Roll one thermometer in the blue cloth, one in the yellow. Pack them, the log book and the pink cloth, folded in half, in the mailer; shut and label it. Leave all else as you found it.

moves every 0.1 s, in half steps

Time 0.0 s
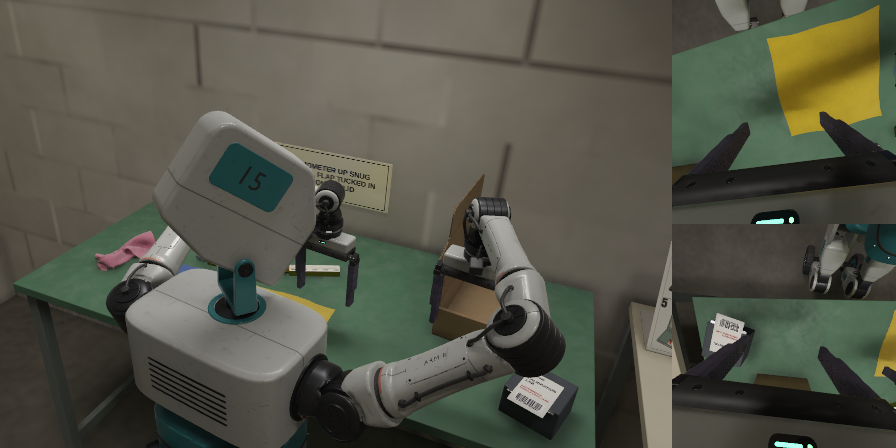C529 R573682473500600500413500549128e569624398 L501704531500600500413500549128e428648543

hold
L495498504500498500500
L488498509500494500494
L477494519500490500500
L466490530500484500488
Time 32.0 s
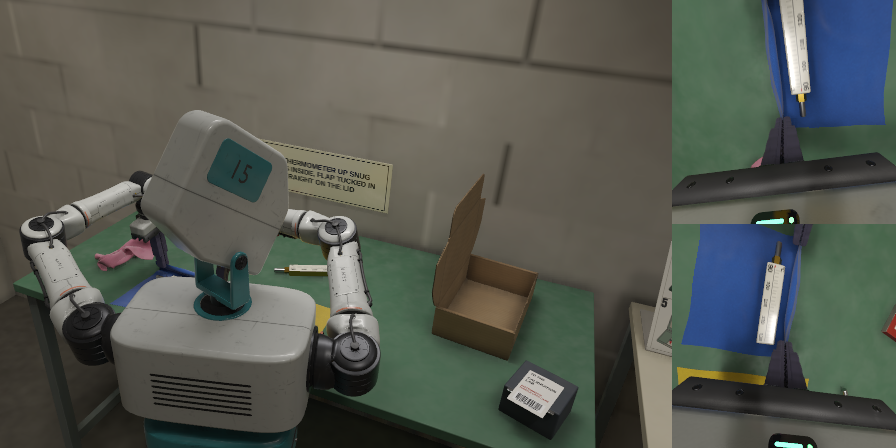C529 R430722565482596524539485591002e507653513 L385722585506599514461515409002e345661510

R493490481513500495500 L491490482513500495500
R494492483511500496500 L494490483511502496500
R495494487507500497500 L497492486507500495500
R495496491505500496500 L496494491505500496500
R496496495
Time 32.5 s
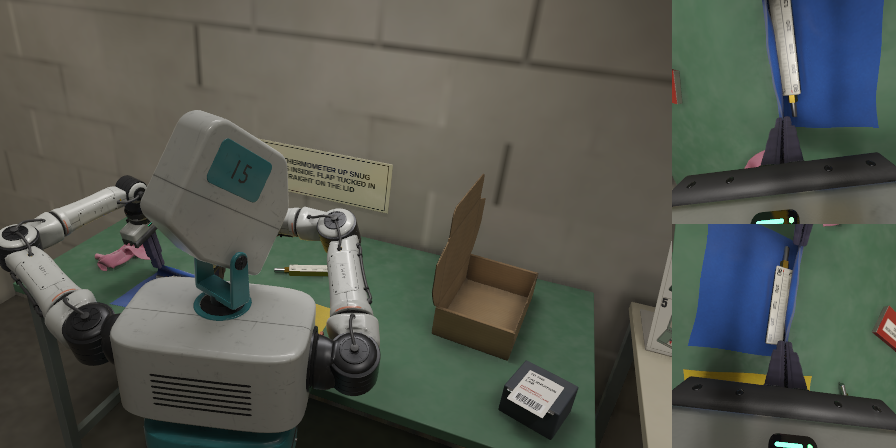C529 R428720561486594532538475589002e507648511 L383720581510597523461525411002e337662502

R499498498502500499500 L497498499502500499500
L500500500
hold
hold
hold
R499500498502500499500 L499500498
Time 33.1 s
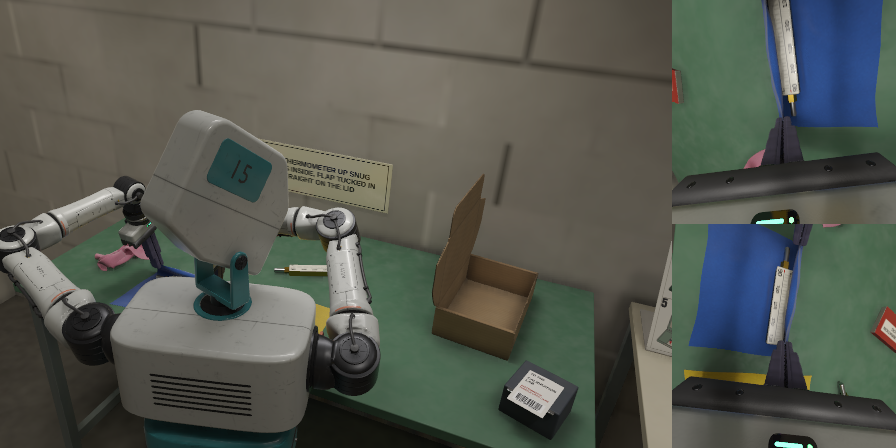C529 R428719561486593533538474589002e507648511 L383720581510597524461526411002e337662501

R499500496 L499500496502500499500
R497500493504500499500 L497502493506500498500
R496502489506500498500 L496502491507500497500
R495504487509500496500 L493502488507500495500
R494504485509500496500 L492504486507500495500
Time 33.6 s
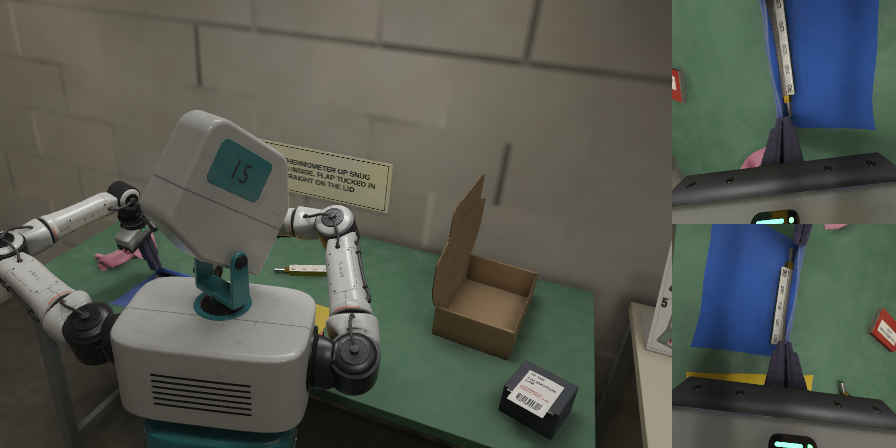C529 R427720558488591539538468587002e506646510 L382720578513595529462532413002e333663497

R492504484509500495500 L492506484509500496500
R492504484509500495500 L491506482509500496500
R492504484509500496500 L492506484509500495500
R494506483507500497500 L494508485507500495500
R494506485506500498500e484486491 L494508485506500498500
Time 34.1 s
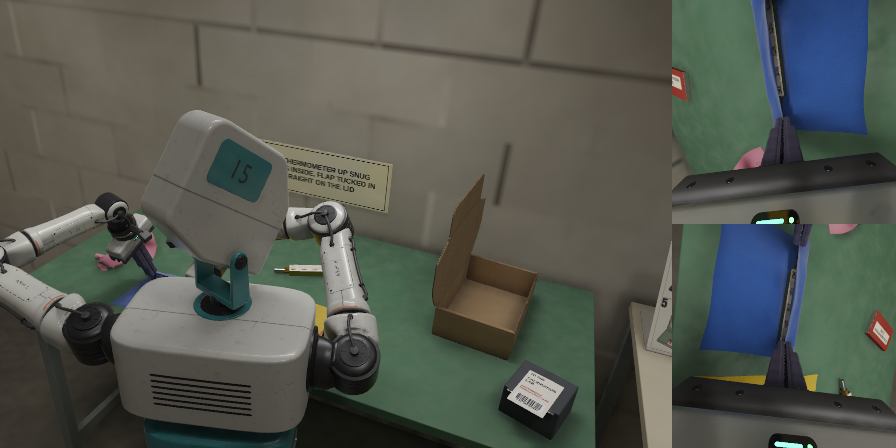C529 R425721554491589546536460584002e502643508 L380722574516592536464540416002e327667488

R494504489506500498500e486488492 L496506489506500498500
R497502493 L495504493
R498502494501500497500 L499502496502500499500
R499502498 L499502498
hold
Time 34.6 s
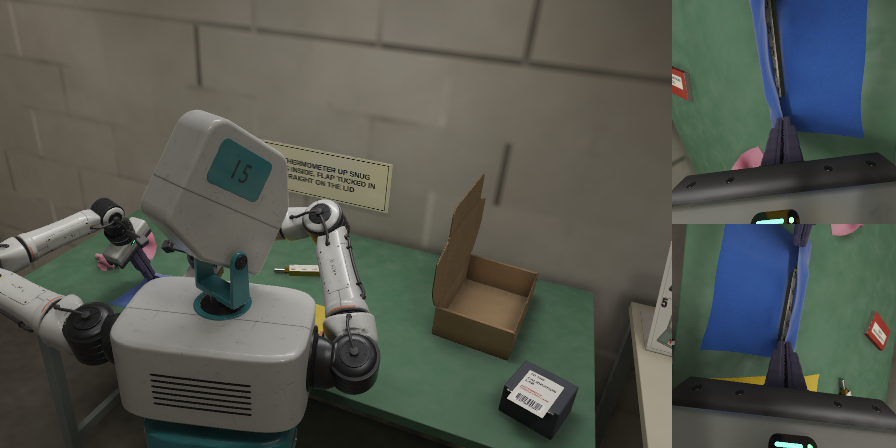C529 R424722552493588548536458583002e500641507 L379723572517591539464542417002e325668485

hold
hold
R499500496 L499500498
R498500494 L498500494
R497502493 L495502493
R496504489 L495504491
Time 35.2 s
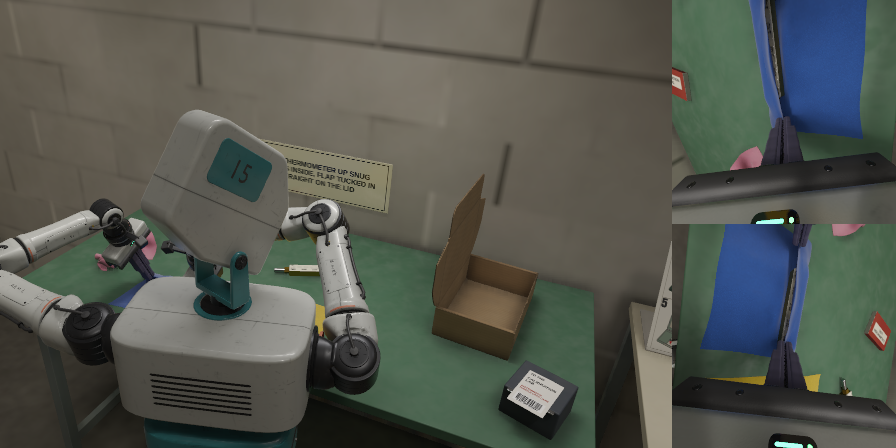C529 R424722551493588548536458583002e500641507 L379723571517591539464542417002e325668484

R495506487 L496508489
R494506485 L495508487
R495508487 L493508488
R496508489 L494508489
R497508493 L498508494
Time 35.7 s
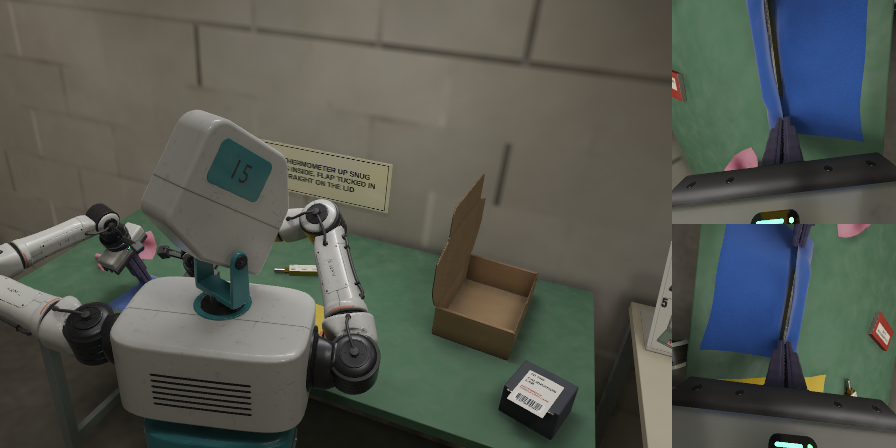C529 R423723548493587548536457583002e498641506 L378725569517591539464542417002e323669481

R498510494498500501500 L499506496
hold
hold
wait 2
R499506496 L500498500
R499502496 L498496501
